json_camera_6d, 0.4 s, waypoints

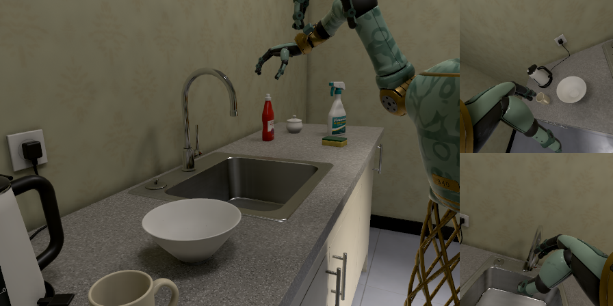R 112 -235 1030, -47 88 -3, -72 -37 59, 58, tips 13 4 104, 18 75 105, 3 74 105. L 155 -210 564, 3 97 24, 96 -10 27, 81, tips 13 10 103, 18 -89 104, 3 -89 105. Camera 537, -3 -97 -24
{"right": {"position": [0.112, -0.235, 1.030], "rotation": [-0.509, -0.301, -0.806, -0.719, -0.367, 0.591], "gripper": 0.058, "thumb": [0.013, 0.004, 0.104], "index": [0.018, 0.075, 0.105], "middle": [0.003, 0.074, 0.105]}, "left": {"position": [0.155, -0.210, 0.564], "rotation": [-0.287, -0.224, 0.931, 0.957, -0.102, 0.270], "gripper": 0.081, "thumb": [0.013, 0.010, 0.103], "index": [0.018, -0.089, 0.104], "middle": [0.003, -0.089, 0.105]}}

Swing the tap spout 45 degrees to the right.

{"right": {"position": [0.082, -0.201, 1.079], "rotation": [-0.642, -0.587, -0.494, -0.347, -0.352, 0.869], "gripper": 0.058, "thumb": [0.013, 0.004, 0.104], "index": [0.018, 0.075, 0.105], "middle": [0.003, 0.074, 0.105]}, "left": {"position": [0.155, -0.210, 0.564], "rotation": [-0.287, -0.225, 0.931, 0.957, -0.101, 0.271], "gripper": 0.081, "thumb": [0.013, 0.010, 0.103], "index": [0.018, -0.089, 0.104], "middle": [0.003, -0.089, 0.105]}}
